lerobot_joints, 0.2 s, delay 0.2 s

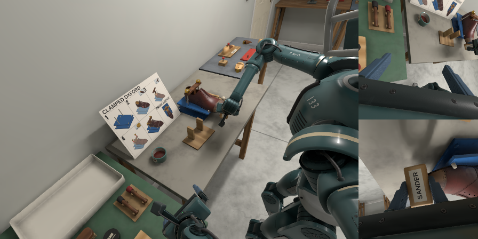R joints 95 19 -126 102 -118 91 -19, 470 -189 934, 36 -58 -74, 91 39 14, 43. L joints 54 121 -75 122 -35 37 -38, 331 413 1078, 56 -48 -68, -29 -88 38, 110. Torso joints 470. Base. Camera 151 592 1634, 48 -57 -66, -81 -58 -9
{"right_j1.pos": 94.6, "right_j2.pos": 18.6, "right_j3.pos": -125.6, "right_j4.pos": 102.3, "right_j5.pos": -117.9, "right_j6.pos": 91.3, "right_j7.pos": -19.2, "right_grip.pos": 39, "left_j1.pos": 54.4, "left_j2.pos": 120.7, "left_j3.pos": -74.5, "left_j4.pos": 122.3, "left_j5.pos": -35.3, "left_j6.pos": 37.4, "left_j7.pos": -37.9, "left_grip.pos": 100, "t1.pos": 469.7, "forward.pos": 0.0, "left.pos": 0.0, "turn_left.pos": 0.0}

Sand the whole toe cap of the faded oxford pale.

{"right_j1.pos": 92.2, "right_j2.pos": 14.0, "right_j3.pos": -122.2, "right_j4.pos": 88.2, "right_j5.pos": -109.7, "right_j6.pos": 93.5, "right_j7.pos": -23.7, "right_grip.pos": 30, "left_j1.pos": 54.3, "left_j2.pos": 120.8, "left_j3.pos": -74.3, "left_j4.pos": 122.6, "left_j5.pos": -35.5, "left_j6.pos": 37.3, "left_j7.pos": -37.7, "left_grip.pos": 100, "t1.pos": 469.6, "forward.pos": 0.0, "left.pos": 0.1, "turn_left.pos": 0.0}
